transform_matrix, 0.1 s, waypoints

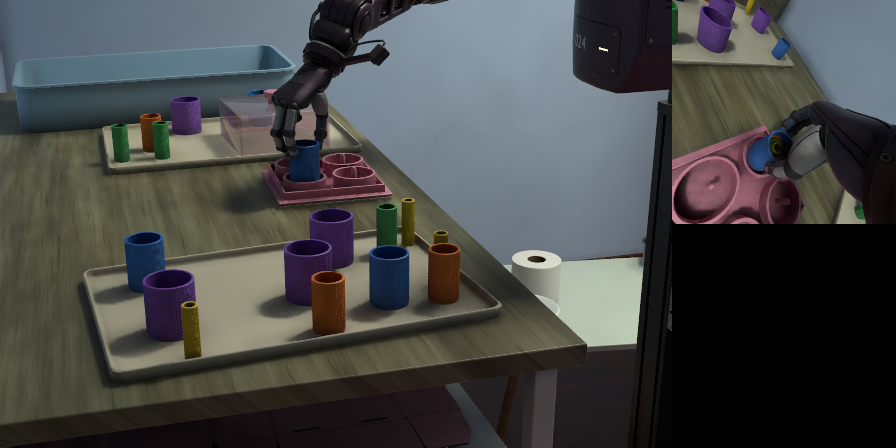R 451 -227 78, 1 0 -100, 88 47 1, 38, tips 13 12 104, 20 62 106, 5 62 105, -9 36 47, -18 35 43. Base. Camera 745 1162 475, -22 -91 -34, -97 24 -2
matrix: -0.473 0.881 0.013 0.451 0.881 0.473 -0.001 -0.227 -0.007 0.011 -1.000 0.078; gripper: 0.038; thumb: 0.013 0.012 0.104; index: 0.020 0.062 0.106; middle: 0.005 0.062 0.105; ring: -0.009 0.036 0.047; little: -0.018 0.035 0.043
base: 0.000 0.000 0.000

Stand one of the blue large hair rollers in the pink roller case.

matrix: -0.473 0.881 0.014 0.451 0.881 0.473 -0.001 -0.227 -0.007 0.012 -1.000 0.067; gripper: 0.024; thumb: 0.014 0.025 0.102; index: 0.019 0.056 0.104; middle: 0.005 0.055 0.103; little: -0.018 0.034 0.043
base: 0.001 0.000 -0.001
